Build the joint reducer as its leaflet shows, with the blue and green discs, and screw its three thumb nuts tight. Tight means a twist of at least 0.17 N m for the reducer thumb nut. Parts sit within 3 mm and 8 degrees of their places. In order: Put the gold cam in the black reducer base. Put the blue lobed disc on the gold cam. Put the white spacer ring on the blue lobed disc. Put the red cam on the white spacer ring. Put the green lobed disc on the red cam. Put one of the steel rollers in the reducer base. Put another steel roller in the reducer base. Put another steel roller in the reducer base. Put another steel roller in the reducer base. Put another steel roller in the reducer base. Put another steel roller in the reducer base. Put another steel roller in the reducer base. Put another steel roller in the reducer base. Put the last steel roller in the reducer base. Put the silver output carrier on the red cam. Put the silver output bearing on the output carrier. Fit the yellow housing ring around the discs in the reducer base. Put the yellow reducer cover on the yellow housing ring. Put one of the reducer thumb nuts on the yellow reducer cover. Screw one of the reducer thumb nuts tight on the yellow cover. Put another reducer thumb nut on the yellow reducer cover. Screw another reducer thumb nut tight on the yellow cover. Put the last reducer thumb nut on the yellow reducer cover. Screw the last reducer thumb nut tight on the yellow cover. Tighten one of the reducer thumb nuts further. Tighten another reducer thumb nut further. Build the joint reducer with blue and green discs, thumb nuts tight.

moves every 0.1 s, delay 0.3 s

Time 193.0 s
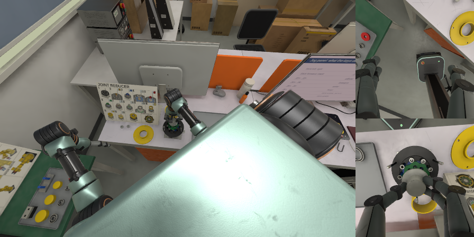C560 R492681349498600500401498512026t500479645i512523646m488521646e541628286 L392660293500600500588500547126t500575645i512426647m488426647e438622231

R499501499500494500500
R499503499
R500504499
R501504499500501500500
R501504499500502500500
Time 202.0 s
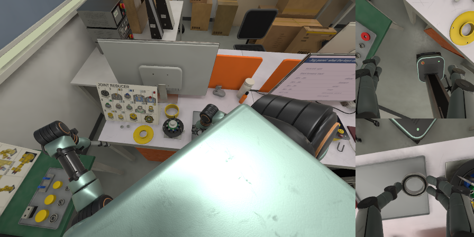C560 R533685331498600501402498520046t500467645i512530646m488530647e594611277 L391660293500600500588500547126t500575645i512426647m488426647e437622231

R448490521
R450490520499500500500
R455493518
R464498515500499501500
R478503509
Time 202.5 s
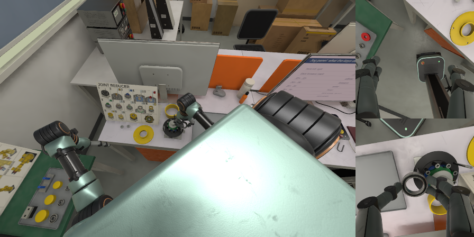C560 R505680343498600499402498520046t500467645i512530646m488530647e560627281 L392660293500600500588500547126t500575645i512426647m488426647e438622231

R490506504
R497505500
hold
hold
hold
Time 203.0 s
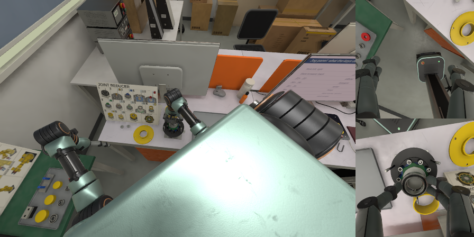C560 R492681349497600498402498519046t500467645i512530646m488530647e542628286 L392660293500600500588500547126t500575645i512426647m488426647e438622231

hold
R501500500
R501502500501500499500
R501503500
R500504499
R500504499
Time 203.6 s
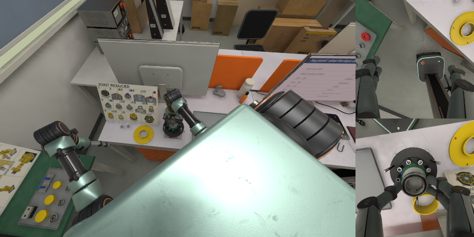C560 R492682349497600499402498519046t500467645i512530646m488530647e541628286 L392661293500600500588500547126t500575645i512426647m488426647e438622231

R500504499
R500504499
R501504499
R501504499
R501504499
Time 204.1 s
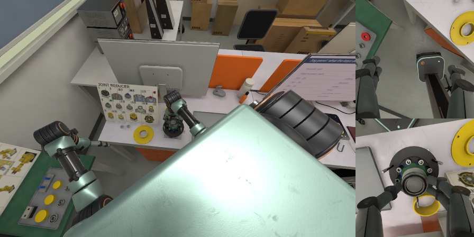C560 R492684349498600499402498519046t500467645i512530646m488530647e541628286 L392660293500600500588500547126t500575645i512426647m488426647e438622231

R500504499
R500504499
R500503499
R500503499
hold
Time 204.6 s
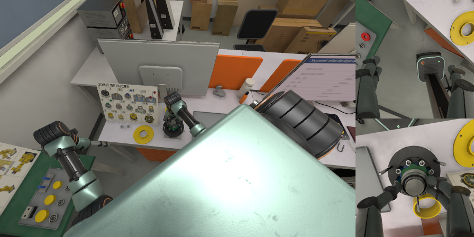C560 R492688349498600499402498519046t500467645i512530646m488530647e541628286 L392660293500600500588500547126t500575645i512426647m488426647e438622231

hold
R501499499
hold
hold
hold
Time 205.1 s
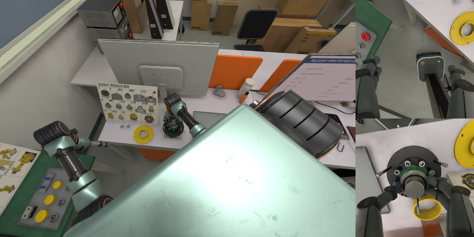C560 R492689349498600499402498519046t500467645i512530646m488530647e540628286 L392660293500600500588500547126t500575645i512426647m488426647e438622231

Rt500505499i500496499m500495499 L497498495500498500500t500497501i500502501m500502501
Rt500499500i500499500m500499500 L493498489500495500500t500488504i500510503m500510503
Rt500498500i500501500m500502500 L487497480500491500500t500496501i500503501m500503501
R500498499t500498500i500503500m500503500 L481496472500487500500t500487504i500510503m500510503
Rt500497500i500504500m500504500 L473495464500483500500t500501500i500499500m500499500
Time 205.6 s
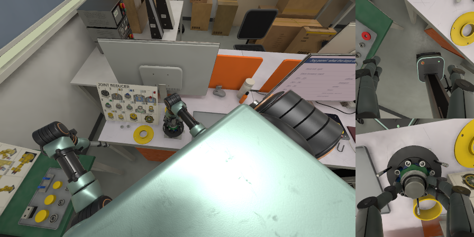C560 R492689349498600499402498519047t500467645i512530646m488531647e541628285 L391660292500600500587500549126t500574646i512427647m488427647e437622230

R500497499t500496500i500506500m500506500 L469494459500481500500t500491502i500507502m500507502
R500494499t500498500m500504500 L468494456500479500500t500505498i500496499m500496499
R500489499i500503500 L468494456500479500500t500495501i500504501m500504501
R501480499 L472494462500482500500t500509496i500494497m500494497
R501472499 L477495468500485500500t500500499i500499499m500499499
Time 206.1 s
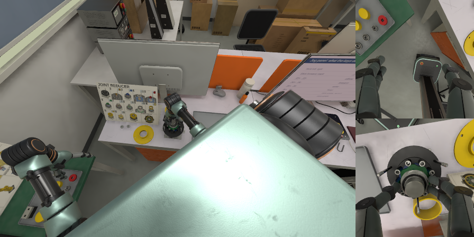C560 R492688349498600499402498519056t500462645i512535647m488536647e541628286 L378658274500600500569500572110t500563649i512435650m488435650e425624216

R501469499 L485496479500490500500t500508497i500494497m500494497
R501470500 L491497487500493500500
R501479501500500499500 L497498494
R501490500500501498500
L501499499
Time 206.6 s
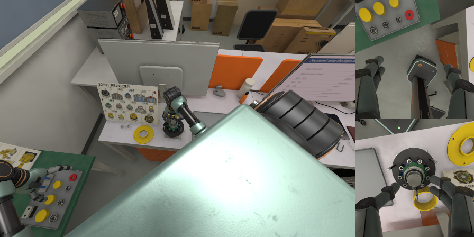C560 R492674349498600500402498519058t500462645i512537646m488537647e541628287 L365656258500600500546500589123t500570646i512430647m488430647e408617194

R501498500501500499500
hold
hold
R501500499
hold
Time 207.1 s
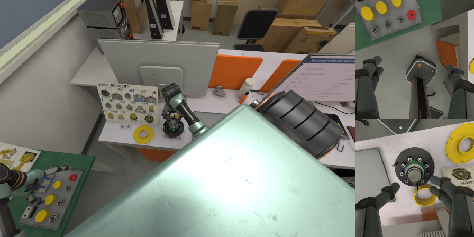C560 R492671349500600500402500520058t500462645i512537646m488537647e540627287 L365656257500600500545500589126t500572646i512429646m488429646e408617193

L501499501
R502500500 L502499501
L502499501
R501500499
hold
hold
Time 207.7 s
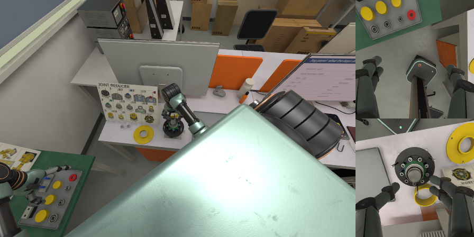C560 R492672349500600500402500520058t500462645i512537646m488537647e540627287 L365656257500600500545500589126t500572646i512429646m488429646e408617193

B500500498
B501500492
L501499499 B501500484
B502500476
B503499467
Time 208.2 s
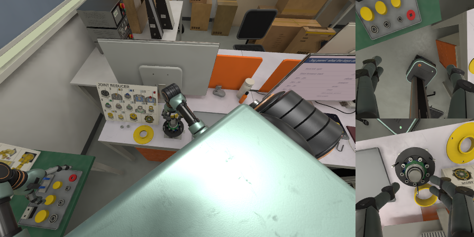C560 R492672349500600500402500520058t500462645i512537646m488537647e539627287 L365656258500600500545500589126t500572646i512429646m488429646e409617194

B504499460
B504499452
B504499446
B505499438
B505499434
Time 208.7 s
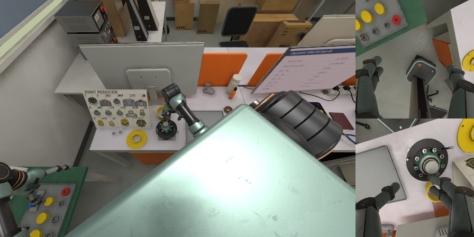C560 R492672349500600500402500520058t500462645i512537646m488537647e540627287 L365656257500600500545500589126t500572646i512429646m488429646e408617194

B506499428
B506499425
B506498423
B507498418
B507498419
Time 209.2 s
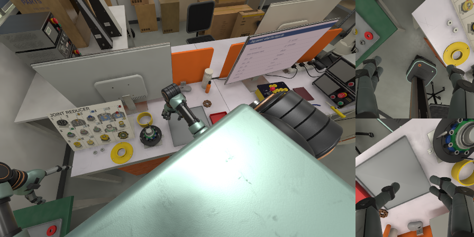C560 R492672349500600500402500520058t500462645i512537646m488537647e538627287 L365656257500600500545500589126t500572646i512429646m488429646e409617191

B506499419
B506499419
B507499419
B507498423
B506498424
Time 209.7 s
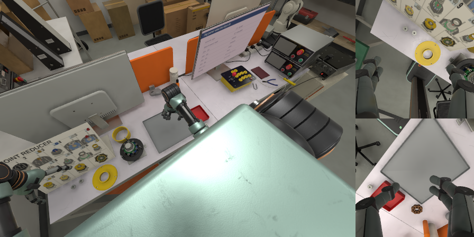C560 R492672349500600500402500520058t500462645i512537646m488537647e538627287 L365656257500600500545500589126t500572646i512429646m488429646e410617190

B505499429
B505499432
B505499439
B505499444
B504499451
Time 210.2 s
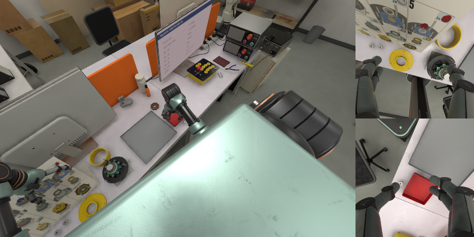C560 R492672349500600500402500520058t500462645i512537646m488537647e538627287 L365656257500600500545500589126t500572646i512429646m488429646e409617191

B503499458
R501499500 B503500466
B502500475
B502500483
B501500491
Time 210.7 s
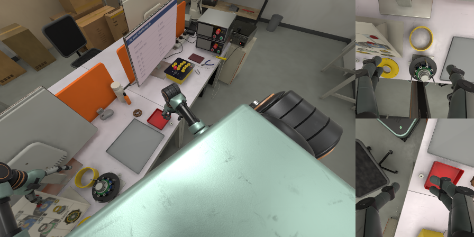C560 R492672349500600500402500520058t500462645i512537646m488537647e539627287 L365656257500600500545500589126t500572646i512429646m488429646e409617192

hold
hold
L501498499
L501493500
L499491500
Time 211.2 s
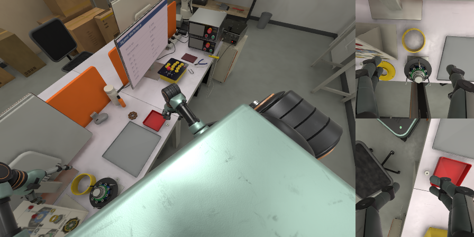C560 R492672349500600500402500520058t500462645i512537646m488537647e540627287 L365656257500600500545500589126t500572646i512429646m488429646e408617193

L493506502500499500500
L487526504500497500500
L486543505500497501500
L489554504499498501500
L494558501
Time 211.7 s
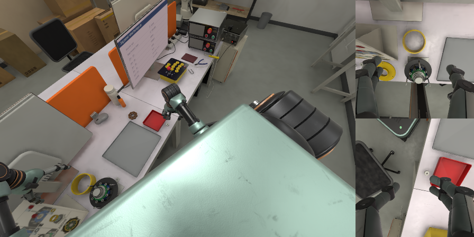C560 R492672349500600500402500520058t500462645i512537646m488537647e539627287 L362657258500600500544500590126t500572646i512429646m488429646e407617195

L498558500
L501553500501500501500
L501543500
L501531499
L501518499
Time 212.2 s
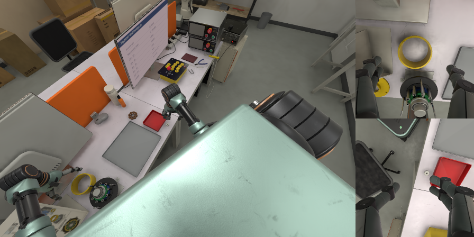C560 R492672349500600500402500520058t500462645i512537646m488537647e540627287 L358687259501600499542501591126t500572646i512429646m488429646e412620202

L501508500
hold
hold
hold
L502504499
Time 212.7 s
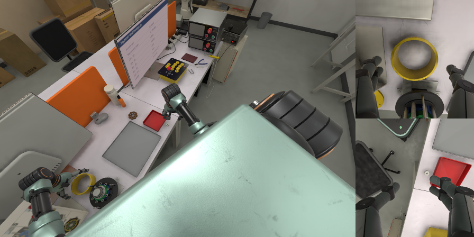C560 R492672349500600500402500520058t500462645i512537646m488537647e540627287 L358700260500600499542501591126t500572646i512429646m488429646e414620207

L502510498
L502515499
L501518499
L501515499
L501509499
L501504500
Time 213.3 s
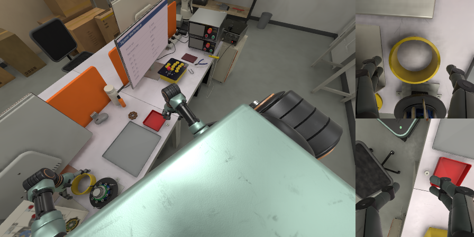C560 R492672349500600500402500520058t500462645i512537646m488537647e540627287 L358704259500600499542501591126t500572646i512429646m488429646e414620208

hold
hold
Lt500496500i500505500m500505500
Lt500495500
Lt500495500i500505500m500505500
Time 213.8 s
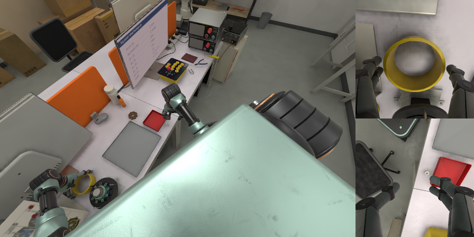C560 R492672349500600500402500520058t500462645i512537646m488537647e540627287 L358709259500600499542501591126t500572646i512429646m488429646e414620211

Lt500497500i500505500m500505500
Lt500497500i500505500m500505500
Li500505500m500505500
Lt500497500i500505500m500505500
Lt500498501i500502501m500502501
Lt500491502i500506501m500506501
Lt500484503i500511502m500511502
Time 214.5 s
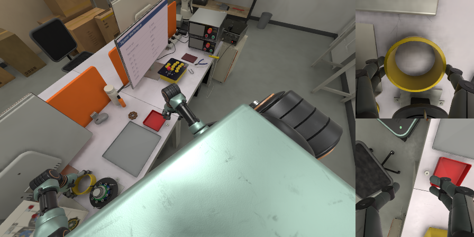C560 R492672349500600500402500520058t500462645i512537646m488537647e540627287 L358709259500600499542501591110t500565646i512438647m488438647e414620211

Lt500483503i500512502m500512502
Lt500482501i500514501m500514501
hold
hold
Lt500483502
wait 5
L500493500
L501485500
L501473499
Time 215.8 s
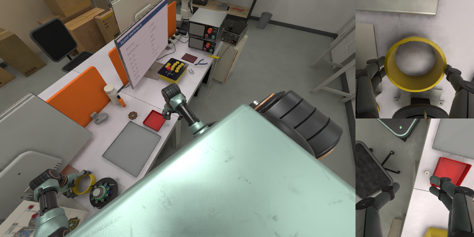C560 R492672349500600500402500520058t500462645i512537646m488537647e540627287 L358709259500600499542501591107t500564645i512440647m488440647e414620211

L501462499
L500451499
L502443499
L507443498
L516449495499502500500
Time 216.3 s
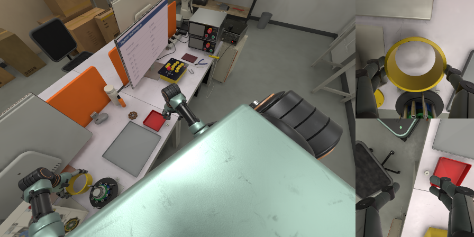C560 R492672349500600500402500520058t500462645i512537646m488537647e540627287 L358696259499600499542501591107t500564645i512440647m488440647e415621206

L532465490499505500500
L548483485500508499500
L557493483500510499500
L558496483499510499500
L551499485499508499500
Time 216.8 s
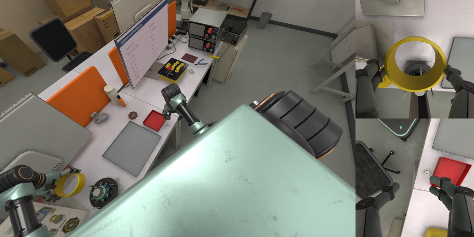C560 R492672349500600500402500520058t500462645i512537646m488537647e540627287 L368672256499600499546501589107t500564645i512440647m488440647e415621195

L539503489500506500500
L525507493500504500500
L513509496500502499500
L504505498500501499500
L501501499
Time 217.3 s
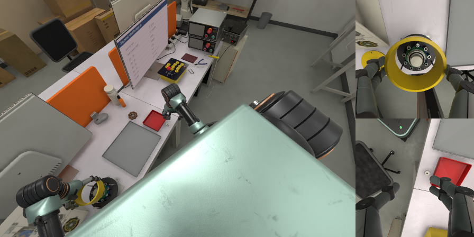C560 R492672349500600500402500520058t500462645i512537646m488537647e539627287 L394671249499600499559502580107t500564645i512440647m488440647e434625183

hold
hold
L501502499
L501506499
L502512500
L501516500
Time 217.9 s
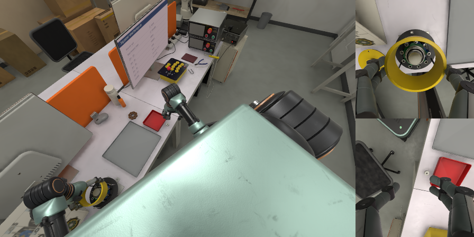C560 R492672349500600500402500520058t500462645i512537646m488537647e539627287 L396674248499600499560501580107t500564645i512440647m488440647e438626182

L501513499
L501508499
L501504499
hold
hold
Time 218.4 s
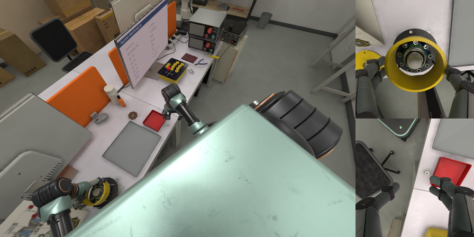C560 R492672349500600500402500520058t500462645i512537646m488537647e539627287 L396680248500600499560501580107t500564645i512440647m488440647e440626183

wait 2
L500501499
L500503499
L500504499
L501504499
L501504499
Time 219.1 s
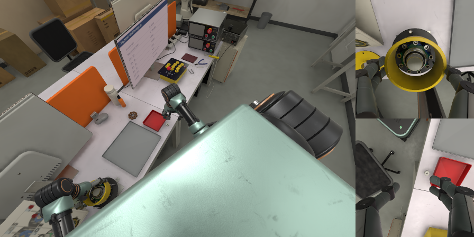C560 R492672349500600500402500520058t500462645i512537646m488537647e539627287 L396682248499600499560501580107t500564645i512440647m488440647e441626183

L501504499
L501504500
L501504500
L500504500
L500504499
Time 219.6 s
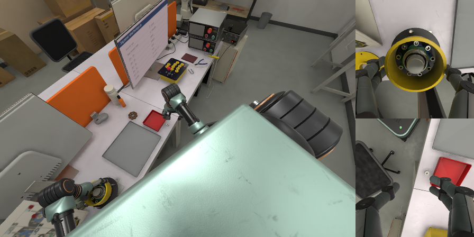C560 R492672349500600500402500520058t500462645i512537646m488537647e539627287 L396685248499600499560501580107t500564645i512440647m488440647e441626183

L501504499
L501504499
L501504499
L501504500
L501504500
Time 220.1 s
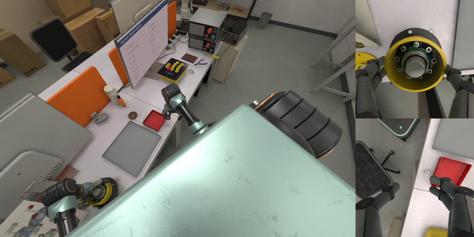C560 R492672349500600500402500520058t500462645i512537646m488537647e539627287 L396688248499600499560501580107t500564645i512440647m488440647e442626184

L500504499
L500504499
L501504499
L501503500
L501502499
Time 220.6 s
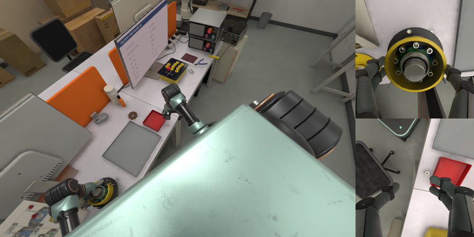C560 R492672349500600500402500520058t500462645i512537646m488537647e539627287 L396691248499600499560501580107t500564645i512440647m488440647e442627184

hold
hold
hold
hold
hold
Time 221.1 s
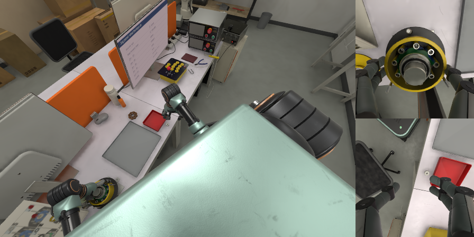C560 R492672349500600500402500520058t500462645i512537646m488537647e539627287 L396693248499600499560501580107t500564645i512440647m488440647e442627184

L500500499
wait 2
Lt500486502i500510501m500509501
Lt500495501i500503501m500503501
Lt500501500i500499500m500499500
Lt500502500i500498500m500498500
Lt500503500i500497500m500497500
Lt500504500i500496500m500496500
Lt500504500i500494500m500494500
Lt500502500
hold
Lt500499500
hold
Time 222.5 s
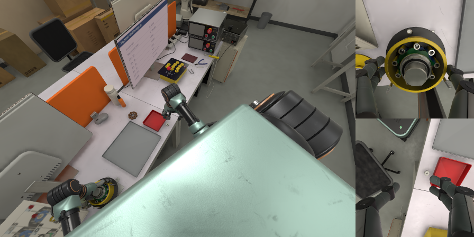C560 R492672349500600500402500520058t500462645i512537646m488537647e539627287 L396693248499600499560501580119t500570645i512434647m488434647e442627184

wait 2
L501498499
L501497499
L501493499
L500486499t500495500i500504500m500504500
L500475498t500487500i500512500m500512500
L499465494i500512500m500512500
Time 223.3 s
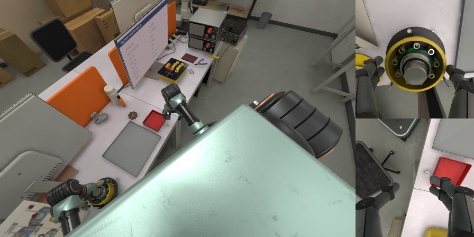C560 R492672349500600500402500520058t500462645i512537646m488537647e539627287 L396691248499600499560501580121t500570645i512432647m488432647e442627184

L495463479500499500500t500491500i500512500m500512500
L491470463500498500500t500495500i500512500m500512500
L489488451t500496500i500505500m500505500
L488505446500499500500t500495500i500505500m500505500
L487514445500498500500t500493500i500504500m500504500
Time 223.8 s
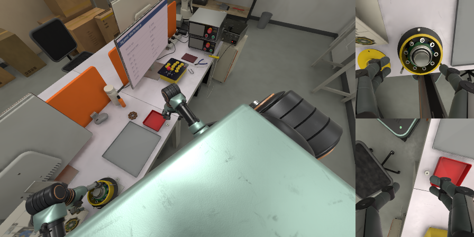C560 R492672349500600500402500520058t500462645i512537646m488537647e539627286 L394677242499600499560502580093t500556645i512446647m488446647e437624176

L487517445500498499500t500501501i500503500m500503500
L488519448500498500500t500496501i500508500m500508500
L489522449500498500500t500497500i500501500m500501500
L491531456t500494500i500504500m500504500
L491540463500499500500t500498499i500497500m500497500
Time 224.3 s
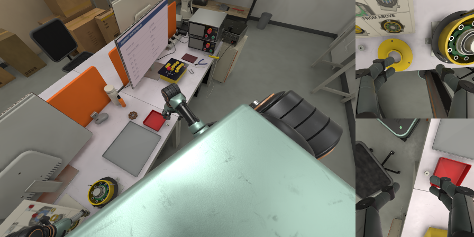C560 R492672350500600500402500520058t500462645i512537646m488537647e539627288 L387682214499600499557501582081t500552646i512453647m488453647e415596147

L496541477i500498500m500498500
L499537489
L501527497
L502516500
L501507500
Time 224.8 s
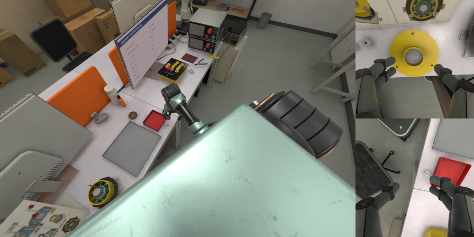C560 R492672350500600501402500520058t500462645i512537646m488537647e539627288 L383701195500600499555501583075t500547645i512455647m488455647e417592143

hold
hold
hold
hold
hold
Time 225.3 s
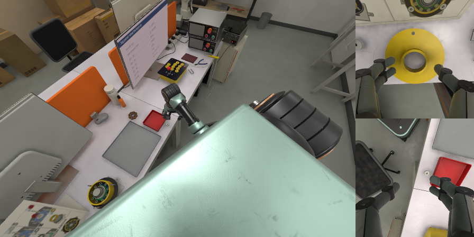C560 R492672350500600500402500520058t500462645i512537646m488537647e539627287 L382708194500600499555501583075t500547645i512455647m488455647e423601146

hold
L501498500
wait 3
L503503499
L504508498500499500500
L503514499
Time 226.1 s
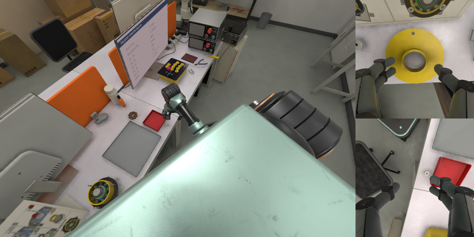C560 R492672350500600500402500520058t500462645i512537646m488537647e539627287 L382707194499600499555501583075t500547645i512455647m488455647e423601146

L502517499
L501514500
L501508500
L501503500
hold
